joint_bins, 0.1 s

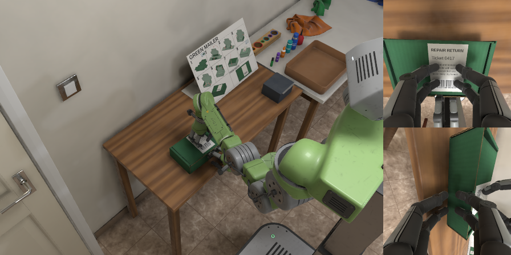R joints -43 -37 63 55 -24 -59 76, 484 6 808, 73 0 -69, 69 0 73, 13, tips 18 -4 146, 18 24 147, -18 23 147, -18 -5 147. L joints -22 21 44 27 36 -111 144, 579 -2 860, 2 1 -100, -8 -100 -1, 31, tips 18 24 147, 18 -23 147, -18 -22 147, -18 22 146. Torso joints 747. Base. Camera -48 728 2182, 42 -45 -79, -72 -69 0

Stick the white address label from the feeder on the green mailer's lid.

128 128 128 128 128 128 128 25 128 128 128 128 128 128 128 128 128 128 128 128 128 123 132 130 129 126 130 63 128 127 128 128 128 127 128 128 128 128 128 128 128 128 128 128
